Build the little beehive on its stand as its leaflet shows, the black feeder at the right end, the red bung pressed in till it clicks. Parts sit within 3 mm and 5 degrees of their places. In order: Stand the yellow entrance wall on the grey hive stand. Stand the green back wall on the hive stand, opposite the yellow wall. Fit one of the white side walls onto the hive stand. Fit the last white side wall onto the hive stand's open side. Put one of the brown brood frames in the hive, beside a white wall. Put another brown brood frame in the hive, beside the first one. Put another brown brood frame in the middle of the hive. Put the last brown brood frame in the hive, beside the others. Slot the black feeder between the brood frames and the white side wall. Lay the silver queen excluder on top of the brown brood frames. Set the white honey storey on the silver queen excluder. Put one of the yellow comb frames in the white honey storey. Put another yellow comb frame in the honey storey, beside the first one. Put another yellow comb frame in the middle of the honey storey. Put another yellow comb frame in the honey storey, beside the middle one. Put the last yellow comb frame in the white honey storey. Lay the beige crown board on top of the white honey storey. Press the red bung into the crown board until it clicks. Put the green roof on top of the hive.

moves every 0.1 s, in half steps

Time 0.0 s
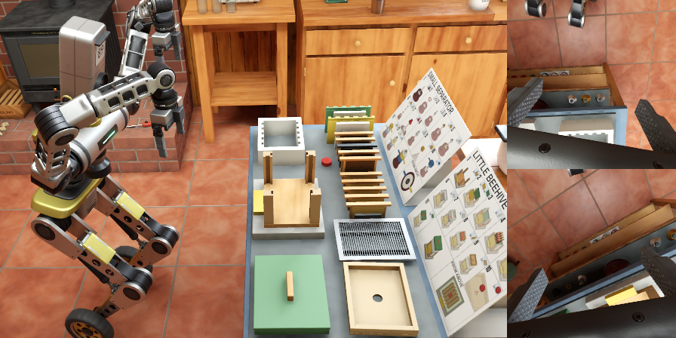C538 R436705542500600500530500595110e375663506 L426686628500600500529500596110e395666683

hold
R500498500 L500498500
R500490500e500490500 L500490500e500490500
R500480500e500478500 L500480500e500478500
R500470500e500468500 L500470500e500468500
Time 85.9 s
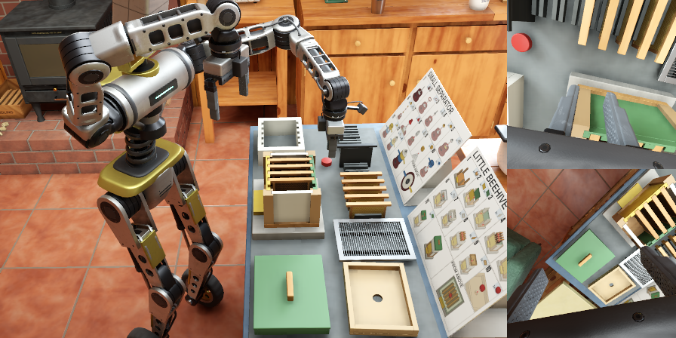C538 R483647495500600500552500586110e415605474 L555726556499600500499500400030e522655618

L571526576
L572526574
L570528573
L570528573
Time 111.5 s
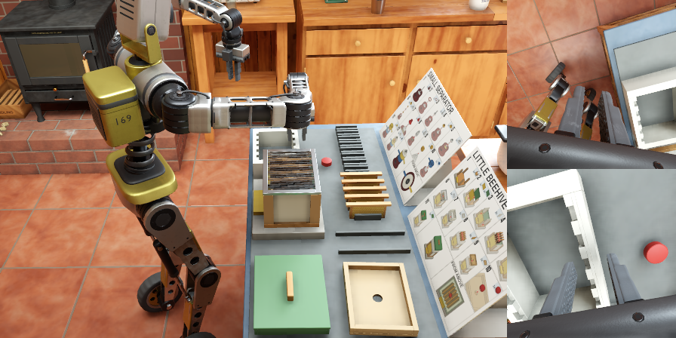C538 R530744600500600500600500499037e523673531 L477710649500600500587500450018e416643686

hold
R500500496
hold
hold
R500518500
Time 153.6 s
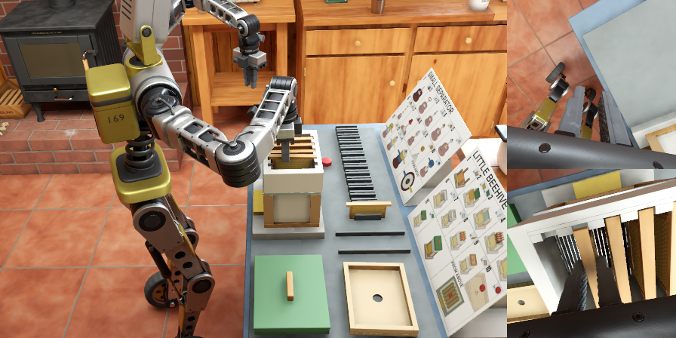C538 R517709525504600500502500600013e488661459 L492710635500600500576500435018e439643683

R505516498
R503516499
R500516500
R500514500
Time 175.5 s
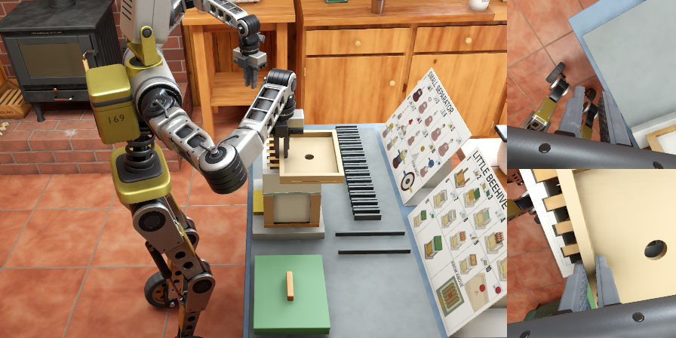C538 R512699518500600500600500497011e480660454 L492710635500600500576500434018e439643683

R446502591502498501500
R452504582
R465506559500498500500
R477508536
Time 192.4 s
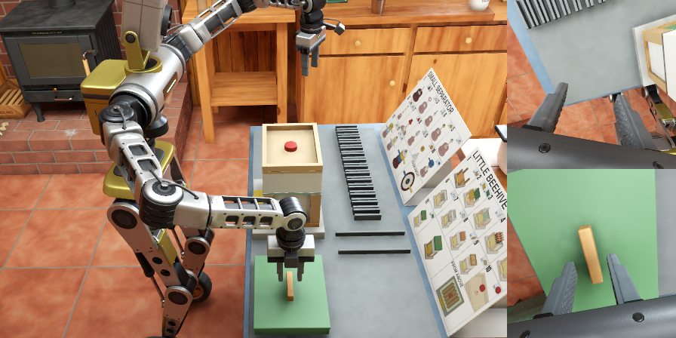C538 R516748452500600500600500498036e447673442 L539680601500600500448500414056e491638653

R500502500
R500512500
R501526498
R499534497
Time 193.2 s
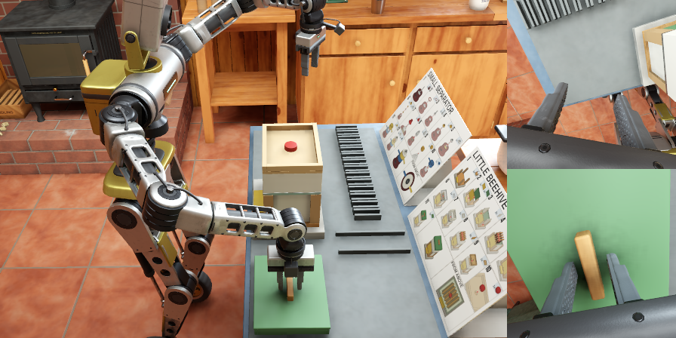C538 R516756452500600500600500498036e449677443 L539680601500600500448500414056e491638653

hold
hold
R500500500500500500464
hold
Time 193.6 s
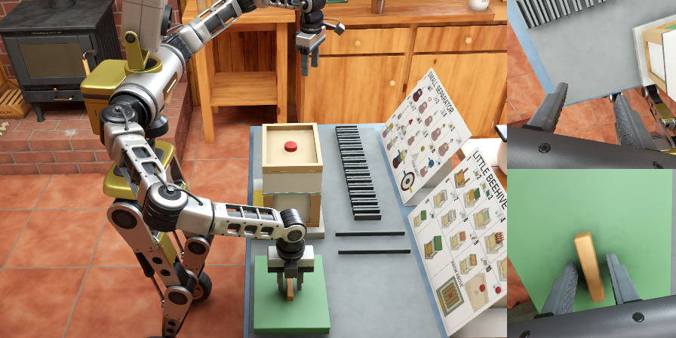C538 R516757452500600500600500498021e449677444 L539680601500600500448500414056e491638653

hold
hold
R500496500
R500478500
R500454500
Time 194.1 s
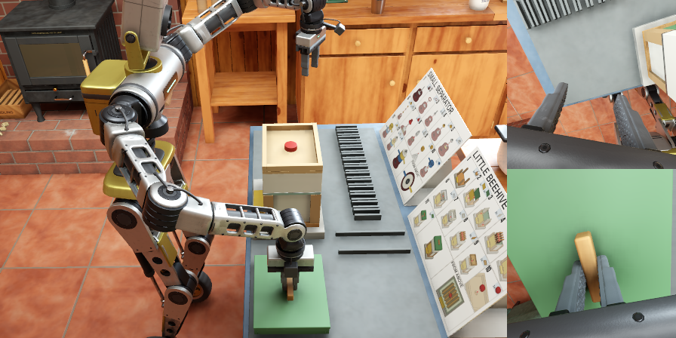C538 R516755452500600499600500498015e449676443 L539680601500600500448500414056e491638653

R500426500
R500402500
R502390501
R500388500
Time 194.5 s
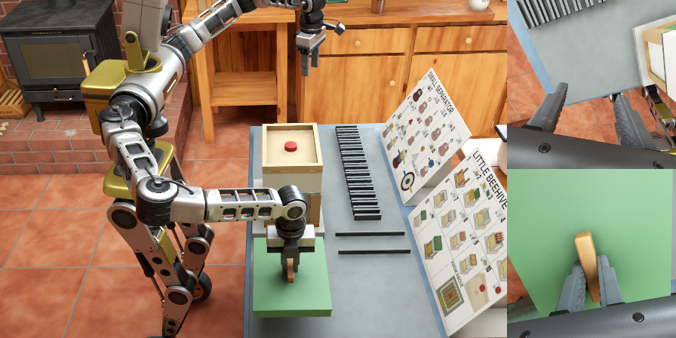C538 R516736452500600499600500498015e446669441 L539680601500600500448500414056e491638653

R499388502
R500388504
R502388512
R502390522e512458509
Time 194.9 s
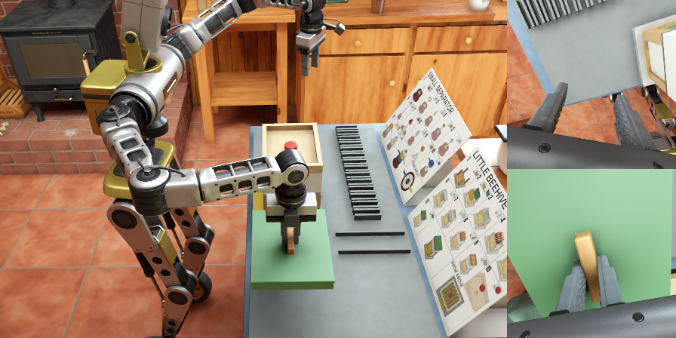C538 R516712453500600500600500498015e445662441 L539680601500600500448500414056e491638653

R502396538e516456513
R504406555e523462518
R505420573e528466522
R505436588e531470525
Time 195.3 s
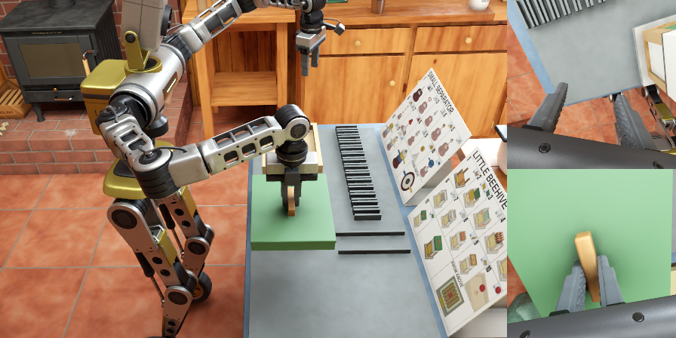C538 R516692464500600500600500498015e449653444 L539680601500600500448500414056e491638653

R505454599e534474529
R507472606e540476535
R507486611
R507496613
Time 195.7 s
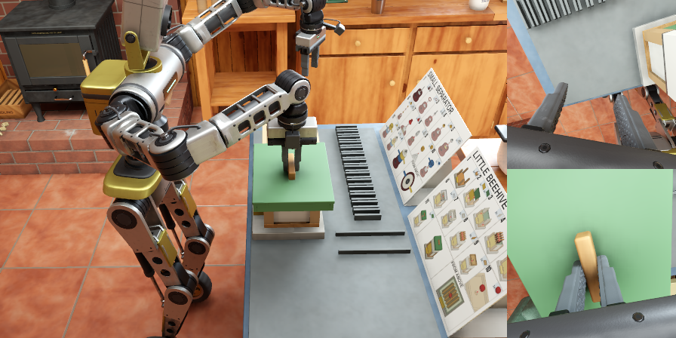C538 R518685487500600499600500498015e458648452 L539680601500600500448500414056e491638653

R505504610
R505506610
R507508611
R507506611
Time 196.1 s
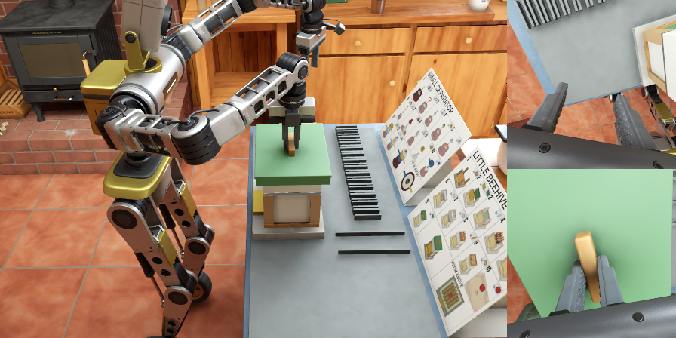C538 R519686511500600499600500498015e468646463 L539680601500600500448500414056e491638653

R507506606
R504506597e535490564
R502508570e523492546
R503508542
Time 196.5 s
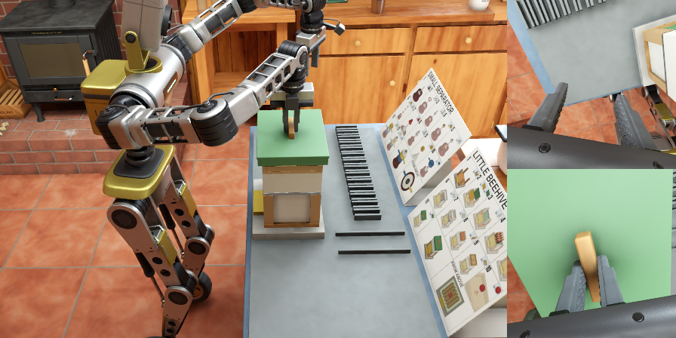C538 R520688530500600499600500498015e476645476 L539680601500600500448500414056e491638653

R501506518
hold
R500498500
hold
R500500500
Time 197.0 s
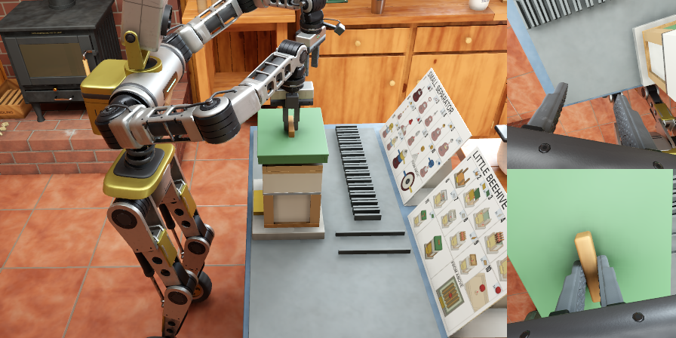C538 R521689533500600500600500498015e477645478 L539680601500600500448500414056e491638653

R501510498
R501522498
R500526500
R500524500
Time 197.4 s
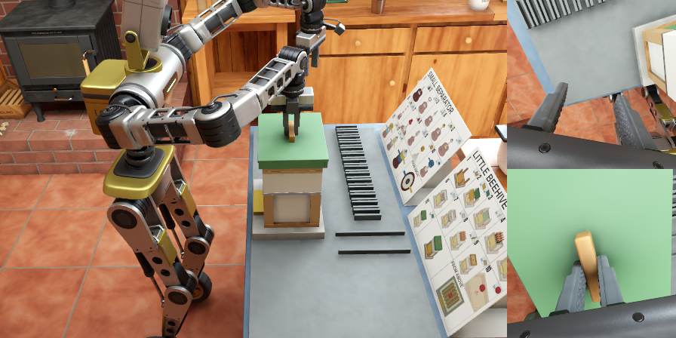C538 R521694533500600500600500498015e477647477 L539680601500600500448500414056e491638653

R500522500
R500520500
R498516499
R498512499
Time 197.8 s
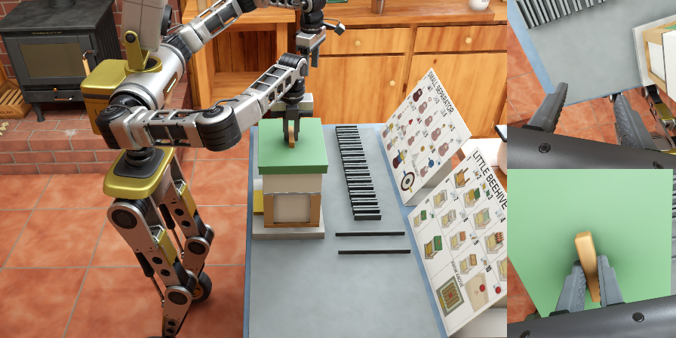C538 R521698533500600500600500498015e478649476 L539680601500600500448500414056e491638653

hold
hold
hold
R500502500500500500525
hold
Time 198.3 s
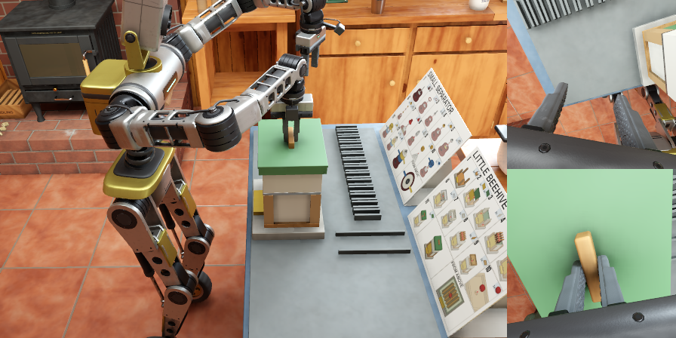C538 R521698533500600500600500498030e478650476 L539680601500600500448500414056e491638653

hold
hold
R500490500
R500474500
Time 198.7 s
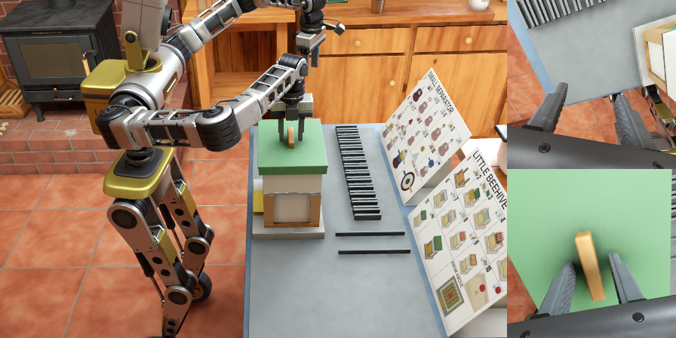C538 R521698533500600500600500498040e478649476 L539680601500600500448500414056e491638653

R496452494
R486436481
R469448459
R452484438
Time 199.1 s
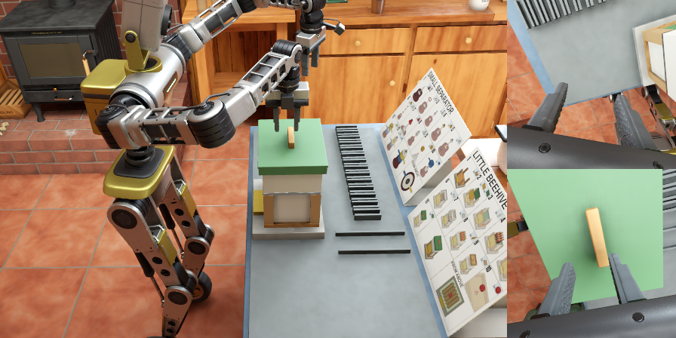C538 R516686527500600500600500498040e474645473 L539680601500600500448500414056e491638653

R444512424
R441526420
R441530420
R441530420e430520427
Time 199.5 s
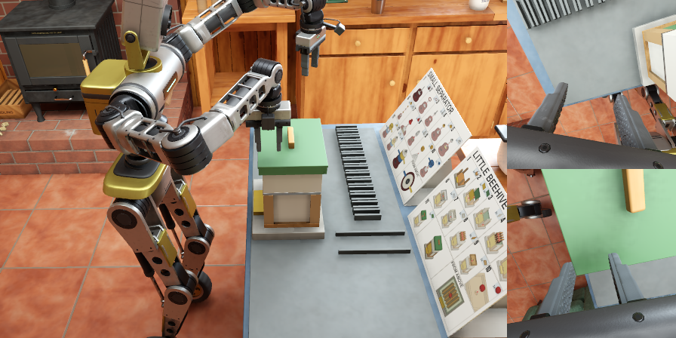C538 R505691512501600500600499498040e463649456 L539680601500600500448500414056e491638653

R441530420e425520433
R439530422e419524438
R441530422
R441530420
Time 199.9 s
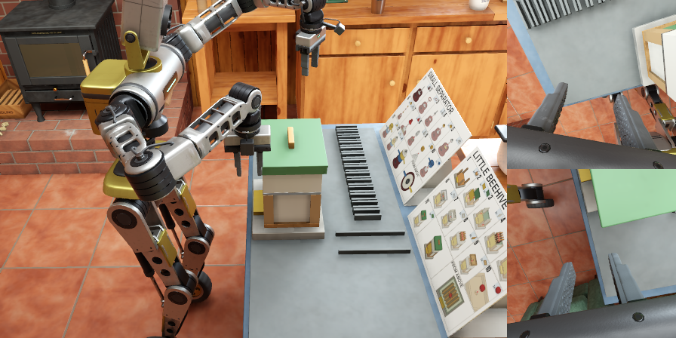C538 R492697495501600500600499498040e445654442 L539680601500600500448500414056e491638653

R441530420
R441530422
R444530426502500501500
R448528430
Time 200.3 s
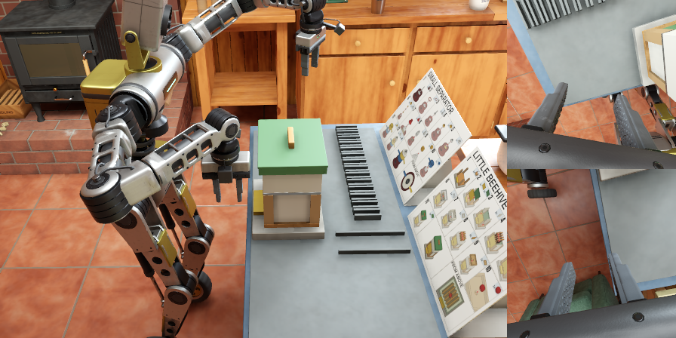C538 R478705477501600501600499498040e424661434 L539680601500600500448500414056e491638653

R461530448
R479530472
R492524488
hold
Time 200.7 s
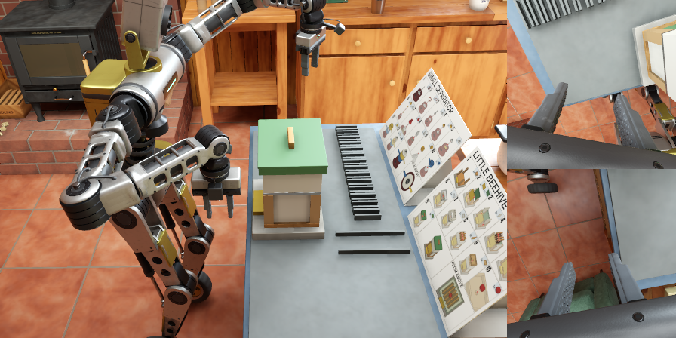C538 R474710471500600501600500498040e413664433 L539680601500600500448500414056e491638653

R500502500
hold
hold
R500500500
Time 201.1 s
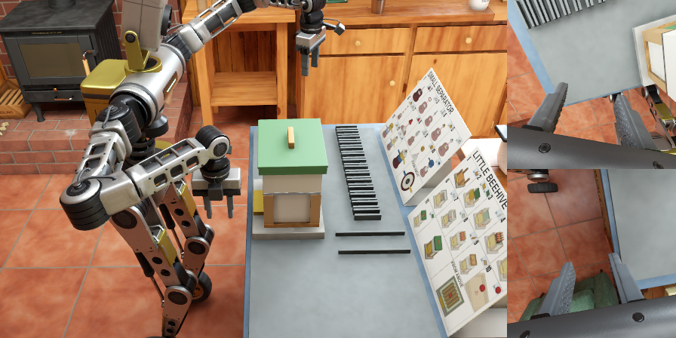C538 R474710471500600501600500498040e413664433 L539680601500600500448500414056e491638653

hold
hold
hold
hold
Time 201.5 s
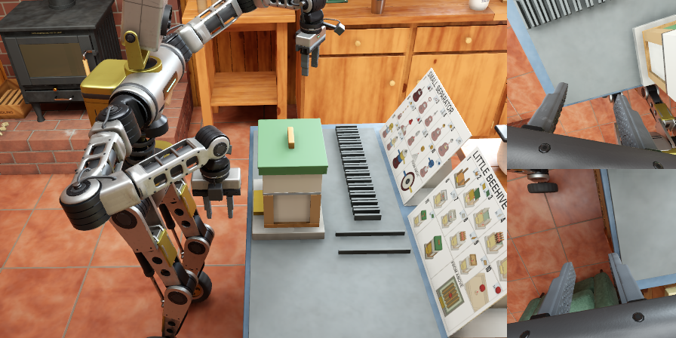C538 R474710471500600501600500498040e413664433 L539680601500600500448500414056e491638653

done
